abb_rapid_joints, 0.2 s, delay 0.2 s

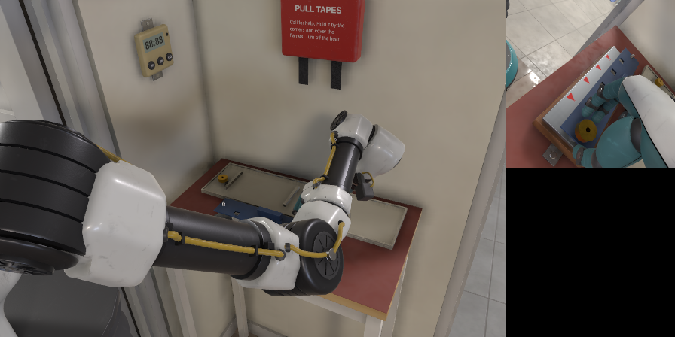R joints 31 36 67 69 -103 -88, 459 -407 932, 0 0 -100, 12 99 0, 36, tips 15 21 125, 24 72 125, 6 72 125, -10 40 66, -21 39 60. Torso joints 452. Base. Camera -214 -405 1525, 82 16 -54, 15 -99 -6
MoveAbsJ [31.1,35.7,67.3,68.5,-103.3,-87.7], vmax, fine, tool0;
g_MoveTo 35.8;
Set_thumb [14.8,21.3,124.5];
Set_index [23.9,72.1,125.5];
Set_middle [5.9,72.2,125.1];
Set_ring [-9.8,40.4,66.1];
Set_little [-21.2,38.8,59.5];
Set_torso [451.6];
Set_base [0.0,0.0,0.0];

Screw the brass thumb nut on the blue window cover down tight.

MoveAbsJ [18.1,41.7,82.6,72.6,-84.7,-61.3], vmax, fine, tool0;
g_MoveTo 4.8;
Set_thumb [14.8,34.3,124.5];
Set_index [23.8,60.0,125.5];
Set_middle [5.9,59.8,125.1];
Set_ring [-9.9,40.4,66.3];
Set_little [-21.3,39.2,58.9];
Set_base [0.0,-0.2,0.0];
